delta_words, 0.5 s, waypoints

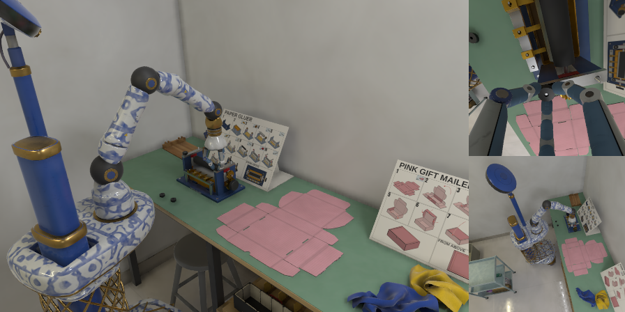R -114 764 1524, 0 100 0, 100 0 -3, 19, tips 0 -18 146, 16 8 146, -15 9 146. Base. Camera 915, -2 43 90, 100 6 0

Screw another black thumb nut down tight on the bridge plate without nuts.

R up 1 cw 66 tipright 1 close 15t500511495i487495493m511490493 B500500500
